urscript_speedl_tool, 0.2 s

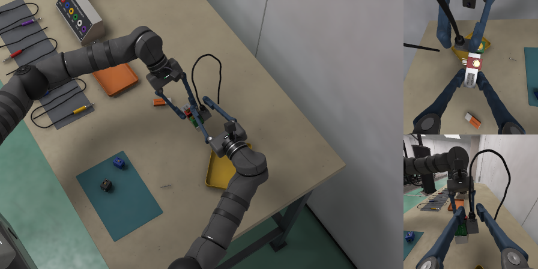R 40 1328 799, -54 11 83, 80 -24 55, 29. L 0 1404 833, 49 78 -39, -80 23 -55, 29. Camera 2399, 3 88 47, 100 -3 0

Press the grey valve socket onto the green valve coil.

speedl(in_tool([0.000, 0.000, 0.000, 0.00, 0.00, 0.00]), a=5) # right
rq_move(194) # right
speedl(in_tool([0.000, 0.000, 0.000, 0.00, 0.00, 0.00]), a=5) # left
rq_move(255) # left
